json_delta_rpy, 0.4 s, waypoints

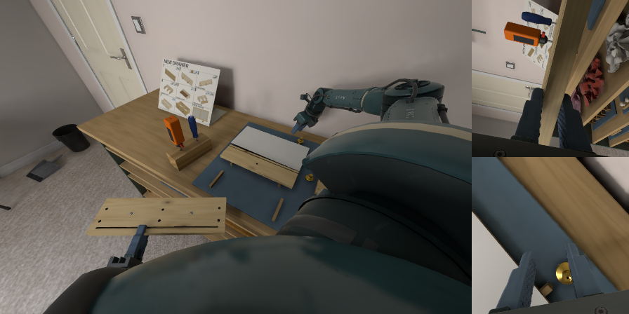R 396 -700 69, 31 -4 -95, -17 -98 -1, 34. L 385 43 74, 77 -64 1, 1 0 -100, 18. Base. Head -40 46. Camera 92 -52 548, 53 -45 -72, -64 -77 0

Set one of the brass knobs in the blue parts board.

{"right": {"position": {"x": -35.8, "y": -6.7, "z": -13.9}, "rotation": {"roll": -0.2, "pitch": 0.1, "yaw": 0.3}}, "left": {"position": {"x": -0.3, "y": -0.2, "z": 1.1}, "rotation": {"roll": -0.5, "pitch": -0.2, "yaw": 0.0}, "grip": 0.01}, "base": {"forward": -0.1, "left": 0.1, "turn_left": 0.0}}
